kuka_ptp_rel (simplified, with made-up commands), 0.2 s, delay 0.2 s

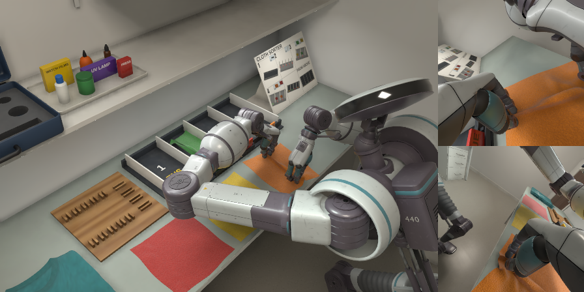R joints 60 53 -28 142 87 -82 -26, 429 -119 21, 0 2 -100, -4 100 2, 0, tips 21 47 153, 30 68 155, 6 66 155. L joints 112 26 -85 109 84 -56 -8, 610 -160 22, 0 -2 -100, -3 100 -2, 4, tips 21 -40 154, 30 -65 155, 6 -64 154. Torso joints 310. Base. Camera -142 965 1131, 53 -57 -63, -72 -69 2

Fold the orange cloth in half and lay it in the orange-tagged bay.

R: SET_thumb({thumb_x 2.0, thumb_y 19.6, thumb_z -7.9})
R: SET_index({index_x -1.0, index_y -13.1, index_z -6.0})
R: SET_middle({middle_x 0.9, middle_y -7.2, middle_z -3.6})
L: GRIP(0.2)
L: SET_thumb({thumb_x 0.0, thumb_y 1.6, thumb_z 0.1})
L: SET_index({index_x 0.2, index_y -0.8, index_z 1.0})
